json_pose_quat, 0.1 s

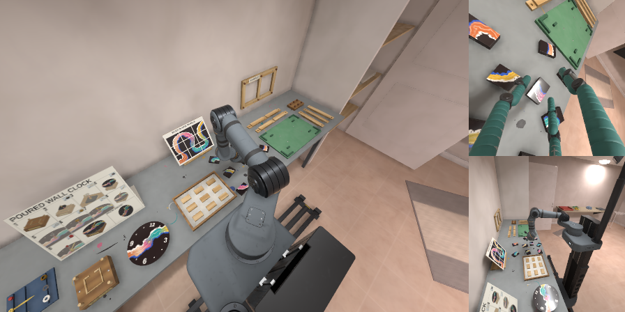R 433 -412 105, -3 -74 -67, -3 -67 74, 73. Base. Head -41 52. Camera -3 119 955, 47 -41 -78, -65 -76 0
{"arm": {"position": [0.433, -0.412, 0.105], "rotation": [0.406, 0.914, -0.018, -0.007], "gripper": 0.073}, "base": [0.000, 0.000, 0.000], "head": [-0.714, 0.901]}

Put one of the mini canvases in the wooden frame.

{"arm": {"position": [0.430, -0.413, 0.105], "rotation": [0.408, 0.913, -0.018, -0.012]}, "head": [-0.711, 0.901]}
